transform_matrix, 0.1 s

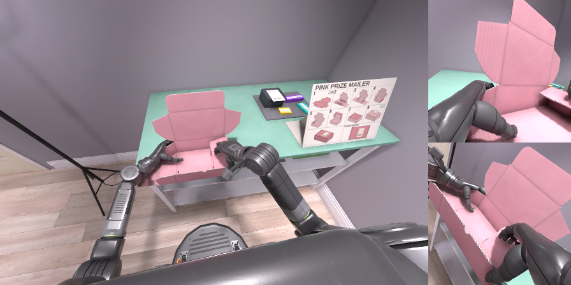R 376 -108 877, 14 10 -99, 90 39 16, 79, tips 15 0 125, 21 93 126, 4 95 126, -13 93 121, -27 91 109. L 495 79 825, 16 -85 -50, -91 7 -42, 74, tips 25 -3 123, 21 -92 126, 4 -92 126, -12 -93 122, -27 -95 107. Base. Head -10 50. Camera 78 -13 1390, 61 -11 -78, -17 -98 1
right matrix: -0.404 0.905 0.137 0.376 0.914 0.394 0.096 -0.108 0.033 0.163 -0.986 0.877; gripper: 0.079; thumb: 0.015 0.000 0.125; index: 0.021 0.093 0.126; middle: 0.004 0.095 0.126; ring: -0.013 0.093 0.121; little: -0.027 0.091 0.109
left matrix: -0.391 -0.907 0.158 0.495 -0.515 0.074 -0.854 0.079 0.762 -0.415 -0.496 0.825; gripper: 0.074; thumb: 0.025 -0.003 0.123; index: 0.021 -0.092 0.126; middle: 0.004 -0.092 0.126; ring: -0.012 -0.093 0.122; little: -0.027 -0.095 0.107
base: 0.000 0.000 0.000
head: -0.174 0.874

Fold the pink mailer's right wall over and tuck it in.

right matrix: -0.386 0.922 0.016 0.376 0.922 0.386 0.001 -0.108 -0.006 0.015 -1.000 0.863; gripper: 0.061; thumb: 0.015 0.006 0.126; index: 0.021 0.089 0.126; middle: 0.004 0.093 0.126; ring: -0.013 0.089 0.122; little: -0.028 0.091 0.109
left matrix: -0.397 -0.904 0.158 0.493 -0.518 0.079 -0.852 0.076 0.758 -0.420 -0.500 0.813; gripper: 0.086; thumb: 0.011 0.010 0.120; little: -0.028 -0.095 0.107
